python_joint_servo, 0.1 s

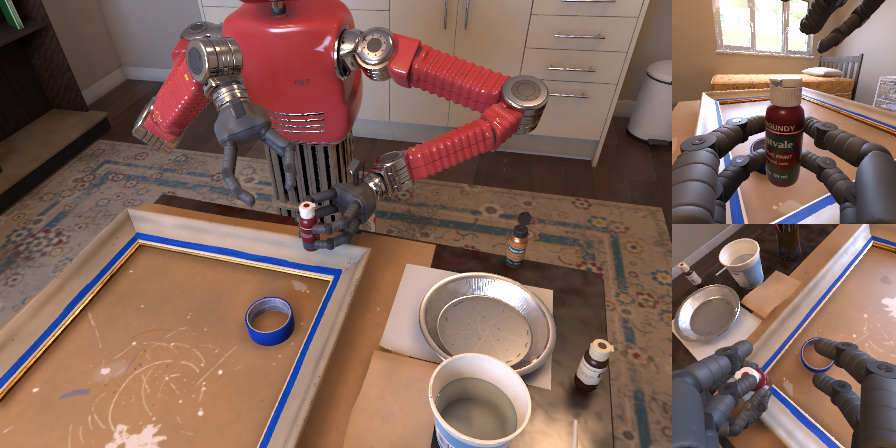R joints 92 -8 -47 80 47 -89 120, 630 194 244, 48 51 -71, 64 -76 -12, 55, tips 18 -36 147, 18 36 147, -18 36 147, -18 -35 147. L joints 57 78 -64 130 -38 -25 -159, 593 243 130, 89 -46 -1, -46 -89 1, 27, tips 19 21 146, 18 -21 146, -18 -22 146, -18 21 146. Torso joints 240. Camera 1212 536 714, -71 -28 -64, -31 95 -7
right.servo_j([1.599, -0.147, -0.817, 1.393, 0.816, -1.559, 2.101])
right.gripper.move(0.055)
right.move_thumb(0.018, -0.036, 0.147)
right.move_index(0.018, 0.036, 0.147)
right.move_middle(-0.018, 0.036, 0.147)
right.move_ring(-0.018, -0.035, 0.147)
left.servo_j([0.998, 1.358, -1.125, 2.262, -0.659, -0.443, -2.780])
left.gripper.move(0.027)
left.move_thumb(0.019, 0.021, 0.146)
left.move_index(0.018, -0.021, 0.146)
left.move_middle(-0.018, -0.022, 0.146)
left.move_ring(-0.018, 0.021, 0.146)
torso.move(0.240)

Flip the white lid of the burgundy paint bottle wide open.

right.servo_j([1.593, -0.183, -0.854, 1.383, 0.737, -1.587, 2.228])
right.move_index(0.018, 0.035, 0.147)
left.servo_j([1.081, 1.259, -1.207, 2.221, -0.591, -0.472, -2.879])
left.gripper.move(0.012)
left.move_thumb(0.019, -0.001, 0.135)
left.move_index(0.018, 0.013, 0.129)
left.move_middle(-0.018, 0.011, 0.130)
left.move_ring(-0.018, -0.013, 0.129)
torso.move(0.241)
